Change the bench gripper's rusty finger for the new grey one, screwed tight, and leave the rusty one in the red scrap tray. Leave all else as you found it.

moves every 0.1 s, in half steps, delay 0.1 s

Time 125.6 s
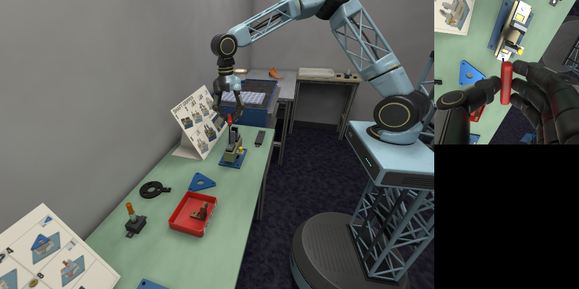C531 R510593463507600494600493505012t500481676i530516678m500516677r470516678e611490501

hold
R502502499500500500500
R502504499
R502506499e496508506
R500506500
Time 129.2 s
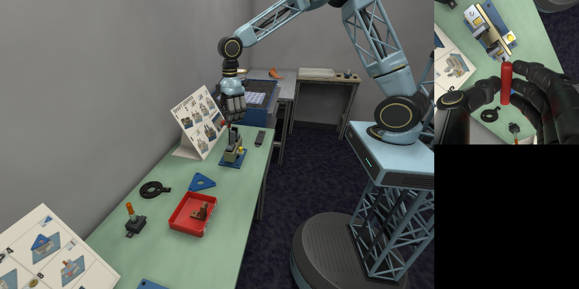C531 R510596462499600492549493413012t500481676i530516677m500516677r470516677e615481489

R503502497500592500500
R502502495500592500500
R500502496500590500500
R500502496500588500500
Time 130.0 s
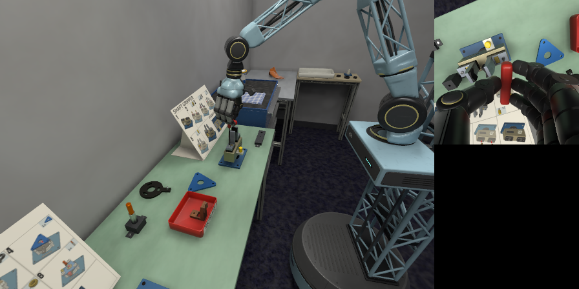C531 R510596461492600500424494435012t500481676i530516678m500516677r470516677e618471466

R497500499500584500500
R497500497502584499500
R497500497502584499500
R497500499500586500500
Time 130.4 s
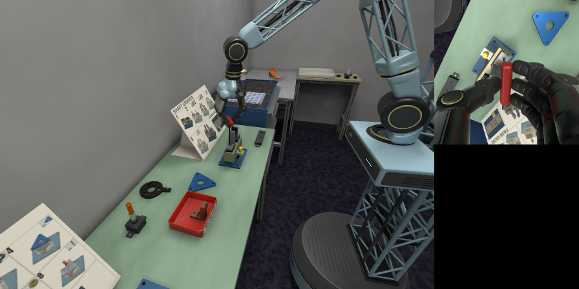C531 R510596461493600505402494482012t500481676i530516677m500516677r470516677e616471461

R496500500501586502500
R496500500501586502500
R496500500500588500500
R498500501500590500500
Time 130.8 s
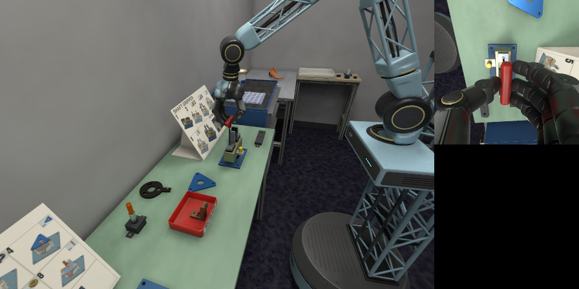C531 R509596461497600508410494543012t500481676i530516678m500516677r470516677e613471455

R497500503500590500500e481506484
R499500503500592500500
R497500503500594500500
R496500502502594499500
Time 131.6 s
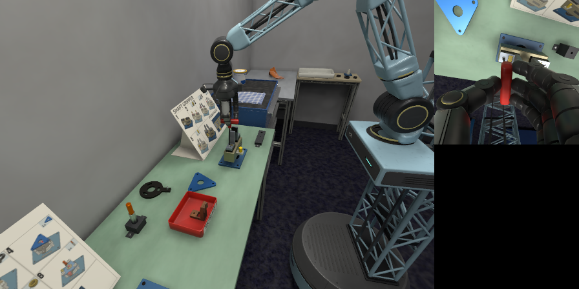C531 R509596462508600505523493597012t500481676i530516677m500516677r470516677e606474447

R500500504500598500500e491506493
R502500504500600500500
R503500503500600500500
R504500500500600500500
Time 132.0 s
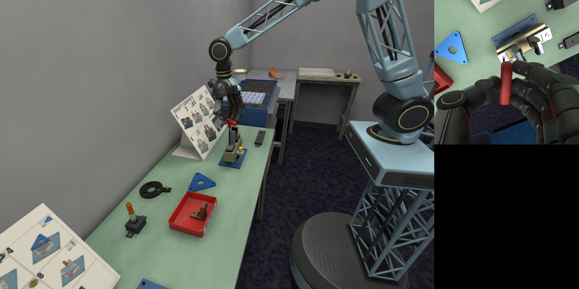C531 R509596462509600498586493550012t500481676i530516677m500516677r470516677e605475444

R503500501500590500500
R503500503500572500500
R503500501499548498500
R502500499499522498500
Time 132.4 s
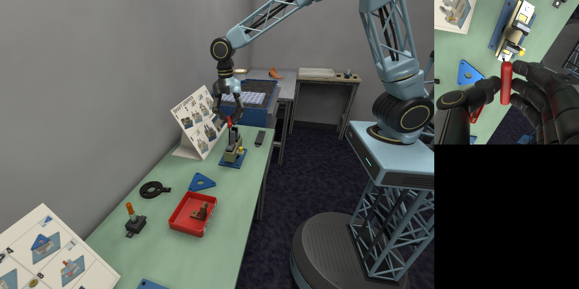C531 R510596463507600494600493502012t500481676i530516677m500516677r470516678e605475441

hold
hold
R500490500500490500500
R500482500500480500500
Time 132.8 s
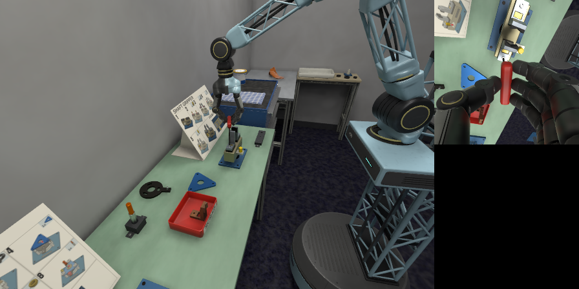C531 R510596463507600494600493497012t500481676i530516677m500516677r470516678e605475441

R500484500500466500500
R498494501500450500500
R498500501500430500500
R497500499499412498500
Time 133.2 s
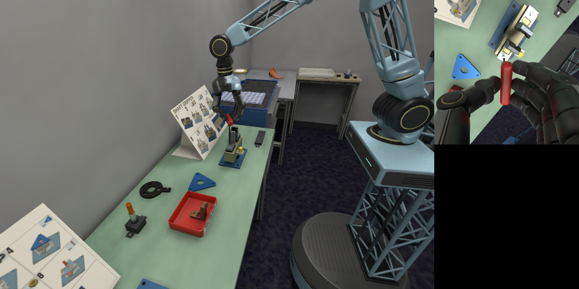C531 R509594463508600496596493526012t500481676i530516677m500516677r470516678e606474442

R498498496499404498500
R498500496500402500500
R499500498500402500500e510496520
R501498497500402500500
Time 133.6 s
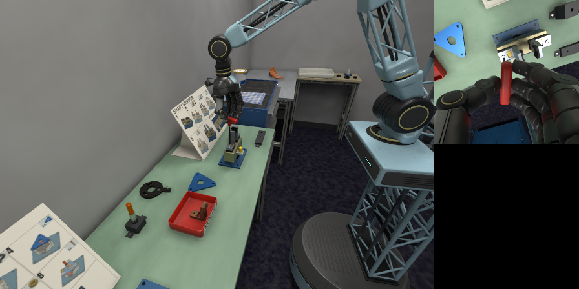C531 R509594462509600502557493582012t500481676i530516677m500516677r470516678e605474444

R499500498500402500500
R500500496498400501500
R503498497500402500500
R502498499500404500500
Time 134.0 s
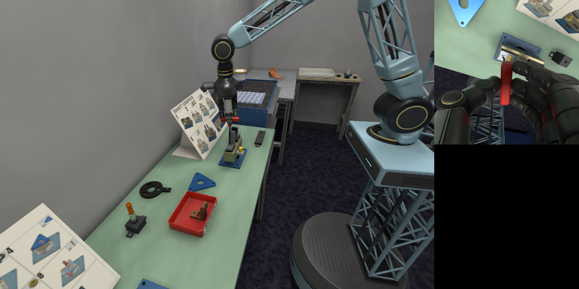C531 R509594462506600507489493599012t500481676i530516677m500516677r470516678e608473448

R503500497500406500500
R502500499500408500500
R504498498500408500500
R504498498500410500500
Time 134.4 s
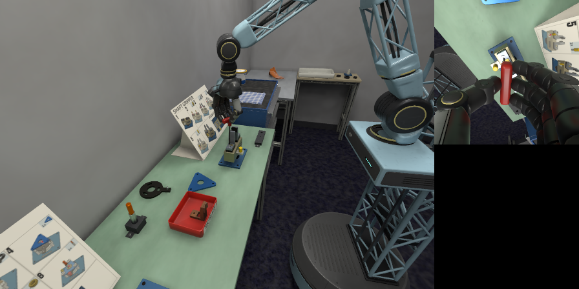C531 R509594462500600510430493571012t500481676i530516677m500516677r470516678e612472451

R503500501500412500500
R503500501499414498500e515496533
R503498501497416499500
R503498503498416501500
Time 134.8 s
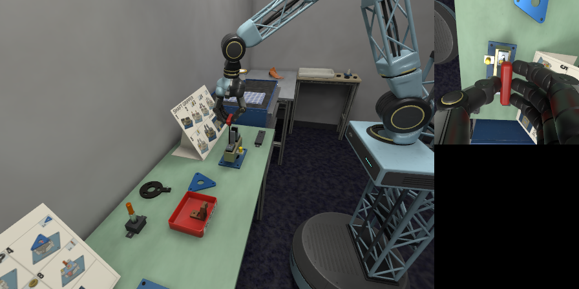C531 R510594461495600507401494515012t500481676i530516677m500516677r470516678e615470456

R504500500500416500500
R503500501500416500500
R501500502500416500500
R502500504500418500500
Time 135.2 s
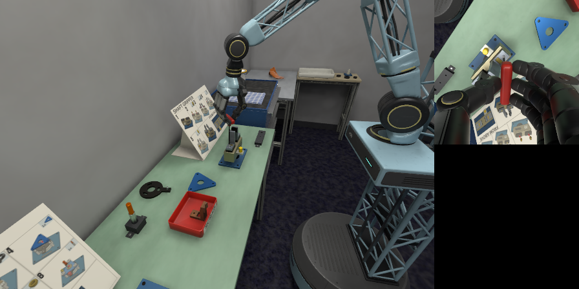C531 R510594461491600502414494449012t500481676i530516677m500516677r470516678e618470463

R502500504499418498500
R501500502499416498500
R500500504497414499500
R501500502498414501500
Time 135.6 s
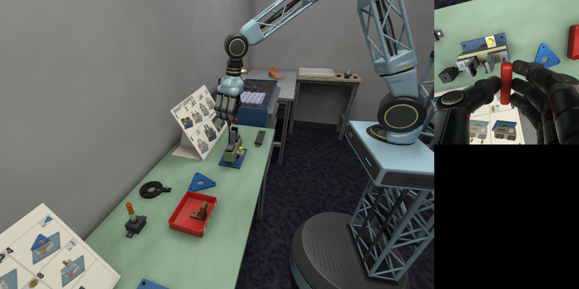C531 R510594462492600496459494409012t500481676i530516677m500516677r470516678e619472471

R499500503500412500500e495518552
R499502503500410500500
R500500504500410500500
R499500503500408500500
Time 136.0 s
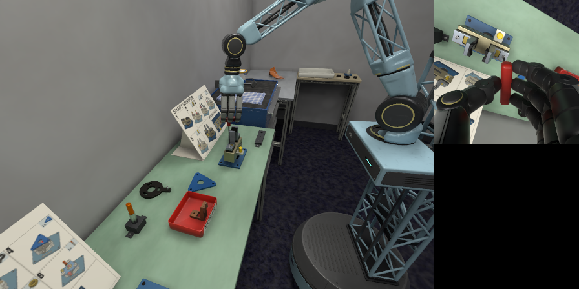C531 R510594462496600492522493403012t500481676i530516677m500516677r470516678e618476481

R498500501499406498500
R496502502499404498500
R496502502500402500500
R498500501500400500500
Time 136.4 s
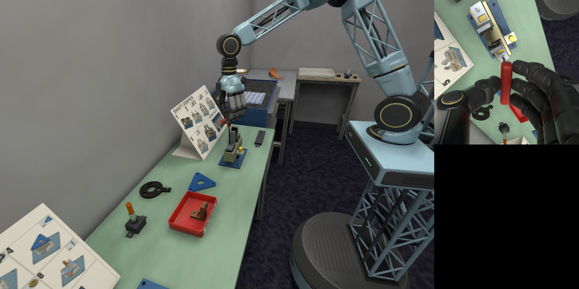C531 R510594463502600491579493439012t500481676i530516677m500516677r470516678e614482491

R497500499499400498500
R496500500499412498500
R497500499498430501500
R499498498498458501500m500490496
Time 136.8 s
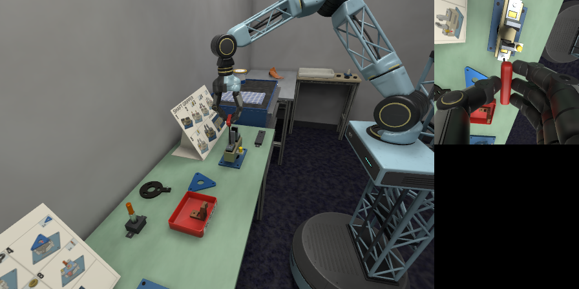C531 R509594463507600494600493497012t500481676i530516677m500516677r470516678e610489499

R502500499500484500500
hold
R500500500
R501500502500500500500
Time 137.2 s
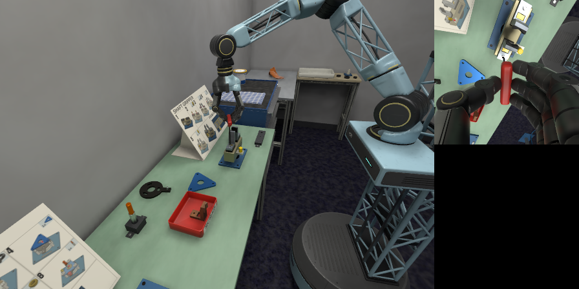C531 R510594462508600494600493505012t500481676i530516677m500516677r470516678e610490499

hold
R500500500
R497502499
R496504500
R498506501
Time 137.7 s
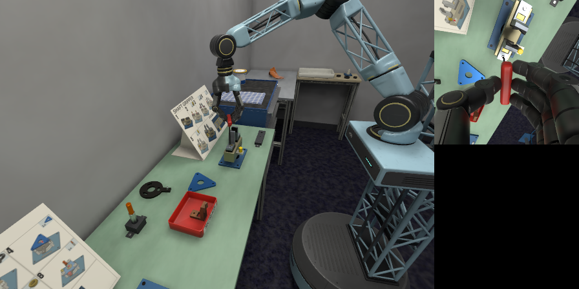C531 R509594463508600494600493505012t500481676i530516677m500516677r470516678e609490499

R500506500
R500508500
R500508500
R500506500
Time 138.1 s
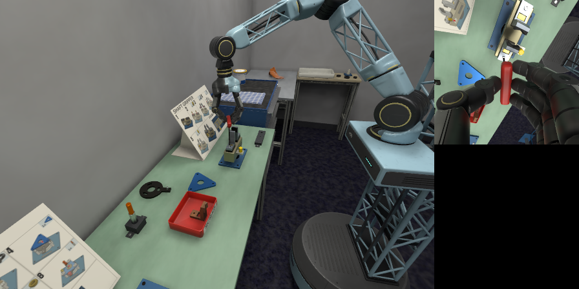C531 R509595463508600494600493505012t500481676i530516677m500516677r470516678e609490500

hold
hold
R500502500500520500500
R503502501500546500500
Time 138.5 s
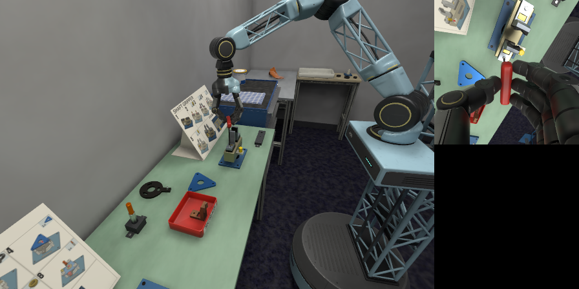C531 R509596463508600494600493504012t500481676i530516677m500516677r470516677e609490499

R504502500500574500500e514476477
R504502500500594500500
R504502500500604500500
R504502500500604500500
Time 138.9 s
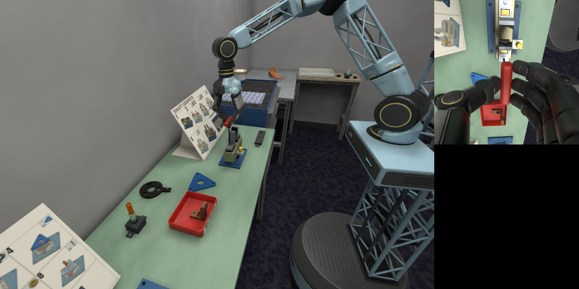C531 R509596463504600491587492451012t500481676i530516677m500516677r470516677e613484492

R504502500500600500500
R504502498500596500500
R504502498501594502500
R503502497501594502500
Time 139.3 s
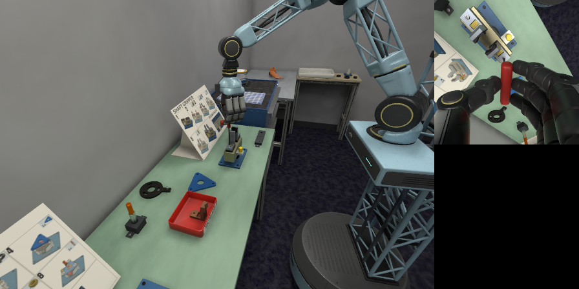C531 R510596463497600491533493406012t500481676i530516677m500516677r470516678e616477482

R503502497500592500500
R501502497500590500500
R501502497500588500500
R501500497501588502500
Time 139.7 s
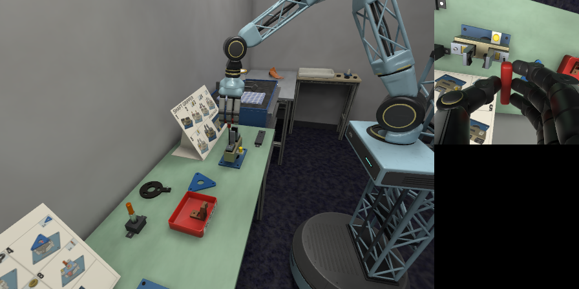C531 R510596462493600495468493406012t500481676i530516677m500516677r470516678e618472472

R500500496501586502500
R500500496501584502500
R498500496500584500500
R497500497500584500500
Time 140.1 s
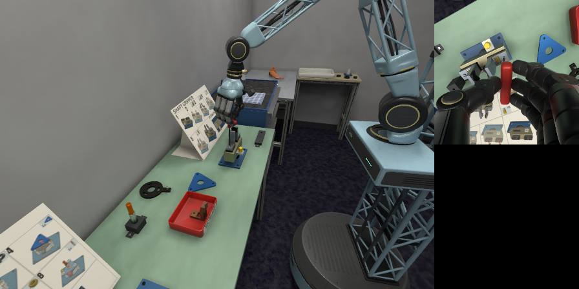C531 R511596462491600501419493442012t500481676i530516677m500516677r470516678e618470463

R497500497500584500500
R499500498501584502500e491500473
R499500498503586501500
R497500499500586500500
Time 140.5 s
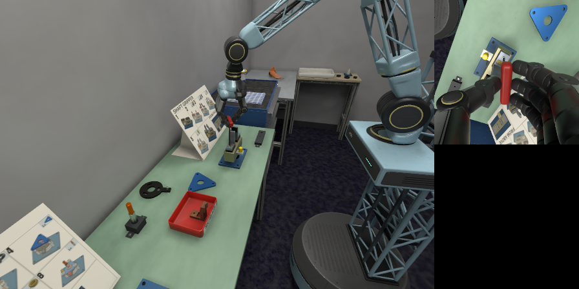C531 R510596461493600506400493499012t500481676i530516677m500516677r470516678e616470457

R495500498500586500500
R496500500500588500500
R497500499503590501500
R496500500503590501500
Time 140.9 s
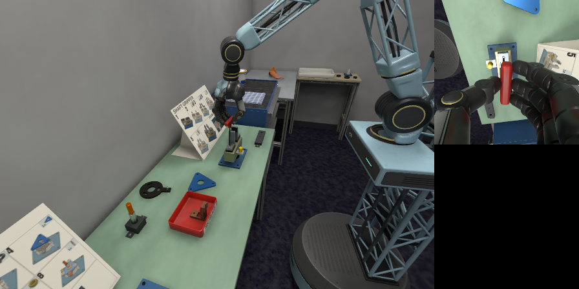C531 R510596461498600509419493558012t500481676i530516677m500516677r470516678e612471452

R496500502500592500500
R497500503500594500500
R497500503500596500500
R498500501501596502500e482510488
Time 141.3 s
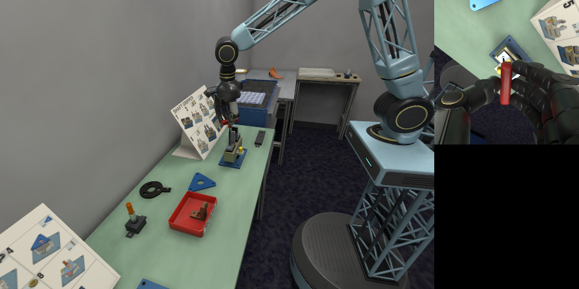C531 R509596461504600509473493596012t500481676i530516677m500516677r470516678e608473447

R499500503500596500500
R500500506500596500500
R500500504500598500500
R499500503502600499500
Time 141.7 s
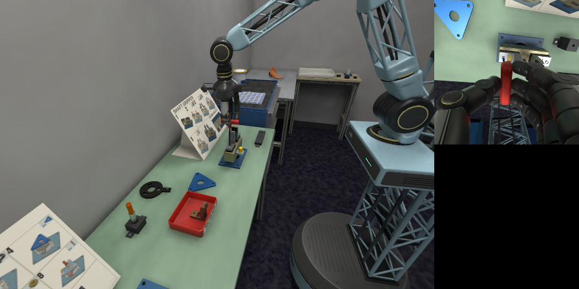C531 R509596462509600504541493591012t500481676i530516677m500516677r470516678e605475445

R502500504502600499500
R502500506500600500500
R504500505500598500500
R503500503500588500500
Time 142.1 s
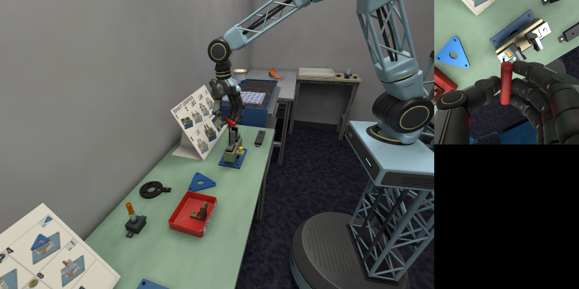C531 R509596463509600498591492541012t500481676i530516677m500516677r470516678e604475441

R503500501500570500500
R503500501500544500500
R501500502500520500500
hold
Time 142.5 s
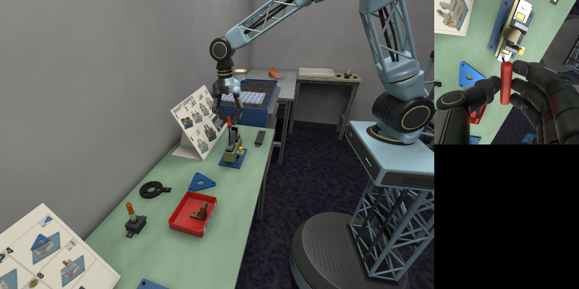C531 R510596463507600494600492498012t500481676i530516677m500516677r470516678e604475440

hold
R500498500500498500500
R500490500500490500500
R500482500500480500500
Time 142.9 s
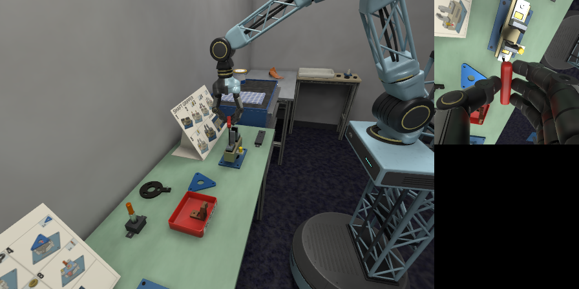C531 R509596463507600494600493498012t500481676i530516677m500516677r470516678e604475440

R500484500500466500500
R497494499500452500500
R497500497500430500500e498500516
R498500496502412499500
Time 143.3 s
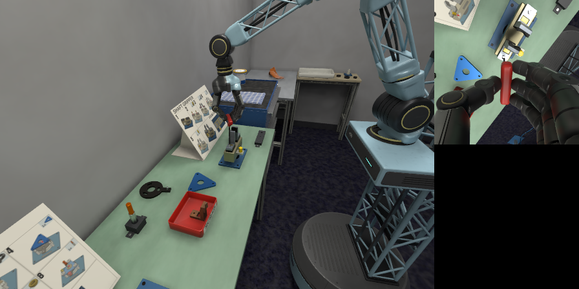C531 R509594463508600496598493520012t500481676i530516677m500516677r470516678e605475441

R501500497502402499500
R500500496500402500500
R498500496500402500500
R501498497500402500500
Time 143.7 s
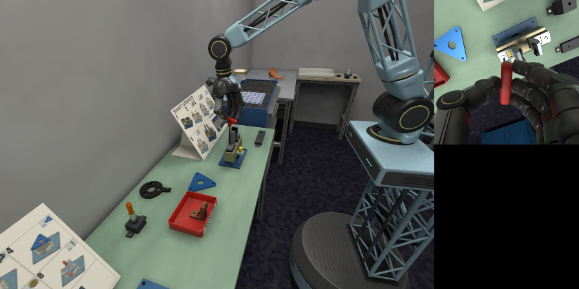C531 R509594462509600502564492577012t500481676i530516677m500516677r470516678e605474443

R503498497500402500500
R503498497500402500500
R501500497500402500500
R503500497500404500500e518492523
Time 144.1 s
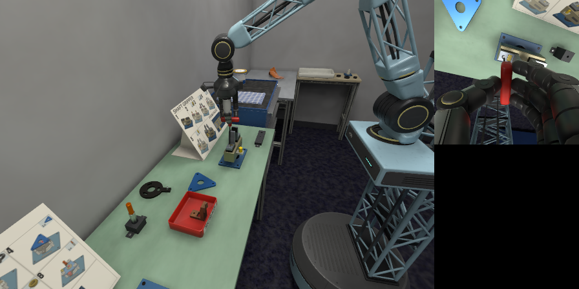C531 R509594462506600508498493600012t500481676i530516677m500516677r470516678e608473446

R504500498500406500500
R504498500500408500500
R504500498500408500500
R502500499500410500500
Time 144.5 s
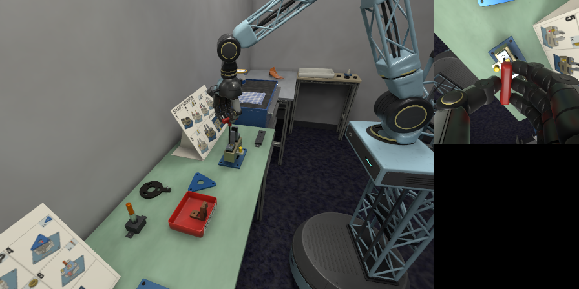C531 R510594461499600510429493570012t500481676i530516677m500516677r470516678e613471451

R504500500500412500500
R503498503500414500500
R504498500500414500500
R503498501499416498500
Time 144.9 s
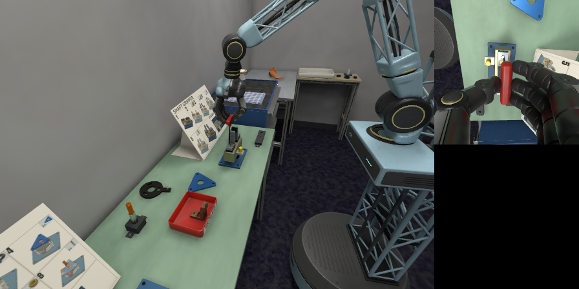C531 R510594461494600507401493514012t500481676i530516677m500516677r470516678e617470456

R503500503499416498500
R502500504500418500500
R502500504500418500500e509504537
R501498502500416500500
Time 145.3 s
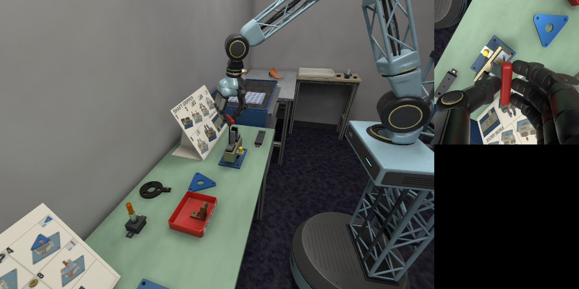C531 R510594461491600503411493456012t500481676i530516677m500516677r470516678e619470462

R502500504500416500500
R502500504500416500500
R502500504499416498500
R500502504499414498500
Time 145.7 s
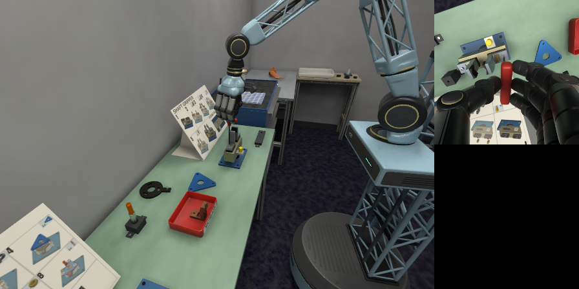C531 R511594462491600497452493413012t500481676i530516677m500516677r470516678e619471470

R497500503500412500500
R498500501500410500500
R499500503500410500500
R497502503500408500500
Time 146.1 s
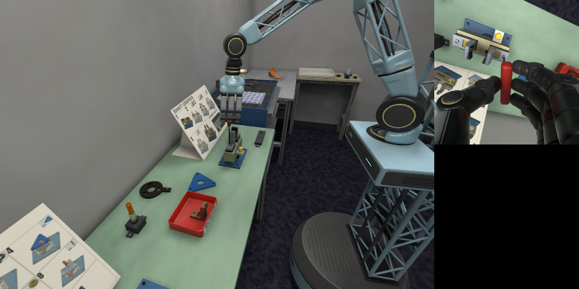C531 R511594462494600493506493400012t500481676i530516677m500516677r470516678e618474476

R497500503500406500500
R498500501499404498500e481534555
R496500502499402498500
R496500502500400500500
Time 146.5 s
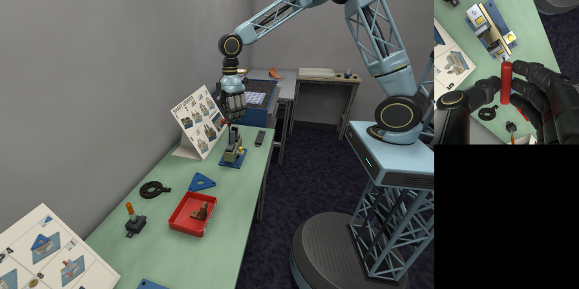C531 R510594463501600491573493432012t500481676i530516677m500516677r470516678e614481489

R497500499500398500500
R498500496500412500500
R497502499500432500500
R497500499500458500500
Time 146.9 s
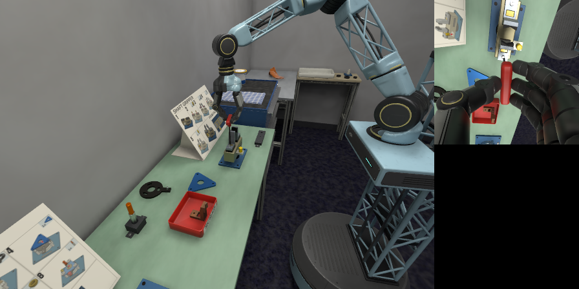C531 R510594463506600493599493492012t500481676i530516677m500516677r470516678e611487497

hold
hold
R502500499500500500500
hold
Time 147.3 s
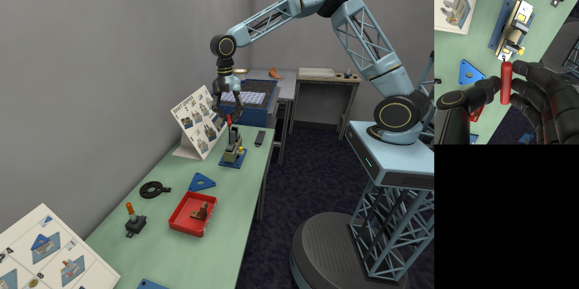C531 R509594463507600494600493505012t500481676i530516677m500516677r470516678e610488497

R500500500
R500502500
R500504500
R500506500
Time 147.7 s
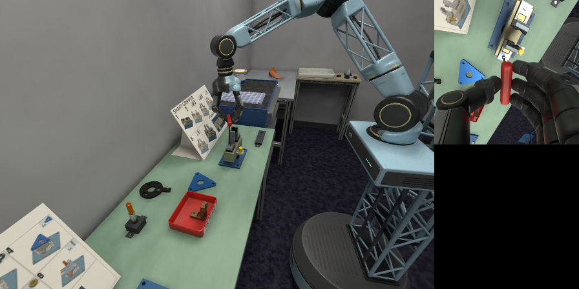C531 R509594463507600494600493506012t500481676i530516677m500516677r470516678e610488497

R500506500
R500508500
R500508500
R500506500
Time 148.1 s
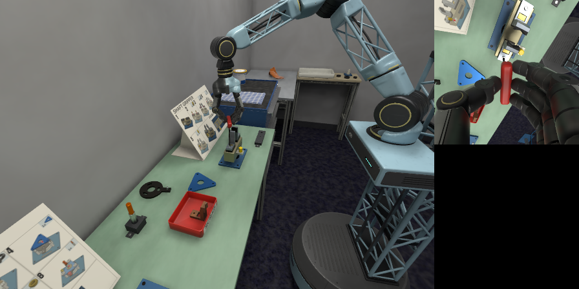C531 R509596463507600494600493505012t500481676i530516677m500516677r470516678e609489498

hold
hold
R500502500500522500500
R502502499500546500500
R503502501500572500500
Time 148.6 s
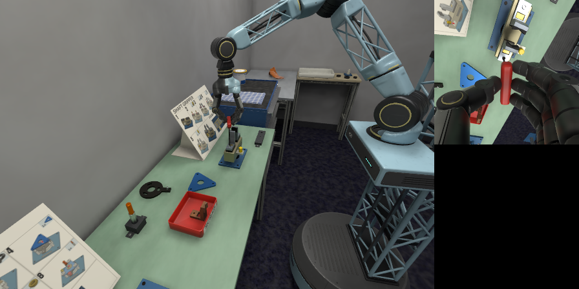C531 R509596463506600493599493490012t500481676i530516677m500516677r470516678e610487496

R503502501500590500500
R504502500500600500500
R504502500500602500500
R504502500500600500500
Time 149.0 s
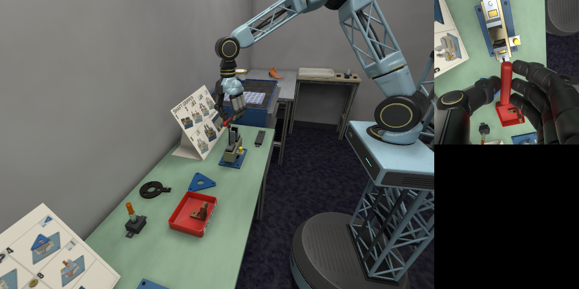C531 R510596463502600491577493437012t500481676i530516677m500516677r470516677e613482490

R504502498500598500500
R504502498500596500500
R503502497501594502500
R501502497501592502500
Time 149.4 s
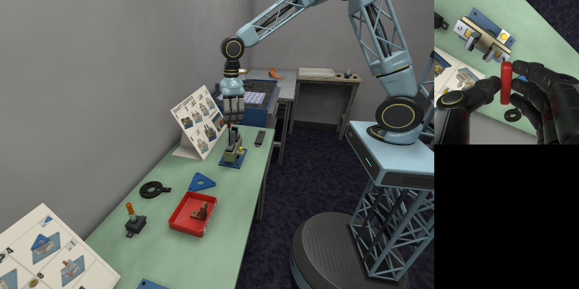C531 R510596462496600492518493402012t500481676i530516677m500516677r470516677e616476480

R501502497500590500500
R501502497500588500500
R501500497500588500500
R500500496500586500500
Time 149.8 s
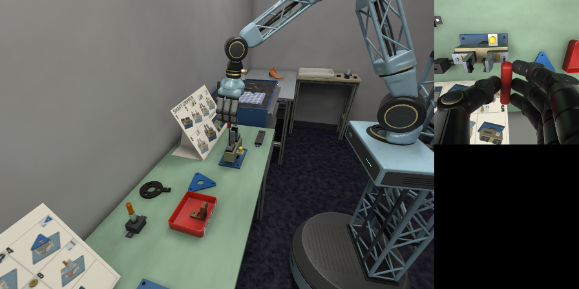C531 R511596462492600497448493415012t500481676i530516677m500516677r470516677e618472467

R498502496501584502500
R498500496503584501500t500522490i500487495m500491497e494494470
R499500498502584499500
R497502499500584500500
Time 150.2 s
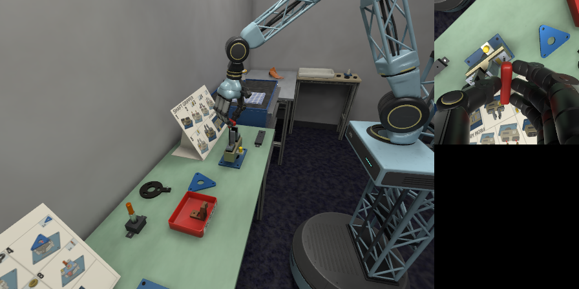C531 R510596461492600503408494460012t500481676i530516677m500516677r470516678e617470461

R497500499500584500500
R497500497501584502500
R497500499501586502500
R497500499500588500500
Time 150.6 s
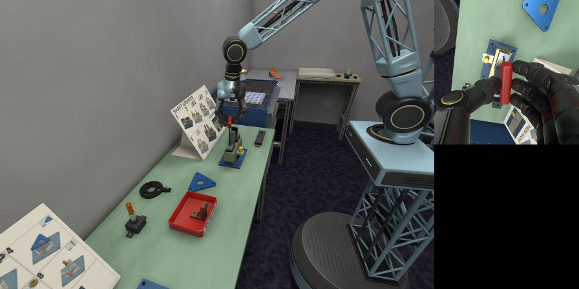C531 R510596461494600507401493512012t500481676i530516677m500516677r470516678e615470456

R497500499502588499500
R496500502502588499500
R498500501503590501500
R497500503501594502500
